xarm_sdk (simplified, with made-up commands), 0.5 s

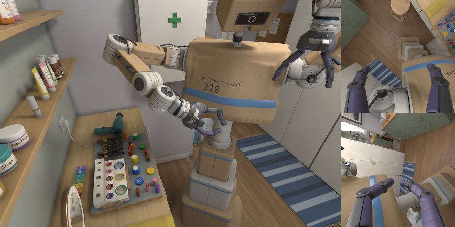R 303 14 1231, -40 75 -52, 41 -36 -84, 12, tips 0 -18 144, 0 11 143. L 169 228 1387, 0 0 -100, 0 -100 0, 126, tips 0 75 146, 0 -74 147. Base. Camera 844 52 1620, -78 -32 -54, -38 93 -1
right.set_servo_cartesian([303.0, 14.1, 1231.0, -121.8, -9.2, 33.7])
right.set_gripper_position(82)
right.move_thumb(0.0, -17.9, 143.6)
right.move_index(0.0, 10.8, 143.0)
left.set_servo_cartesian([168.9, 227.7, 1387.2, 179.9, 0.1, 0.0])
left.set_gripper_position(850)
left.move_thumb(0.0, 74.6, 146.0)
left.move_index(0.0, -74.1, 146.5)
base.move(0.0, 0.0, 0.0)

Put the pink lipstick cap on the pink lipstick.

right.set_servo_cartesian([320.1, -30.1, 1099.7, -138.0, -27.6, 11.2])
right.set_gripper_position(207)
right.move_thumb(0.0, -24.3, 146.0)
right.move_index(0.0, 23.4, 146.6)
left.set_servo_cartesian([169.1, 228.1, 1387.1, 179.9, 0.1, 0.0])
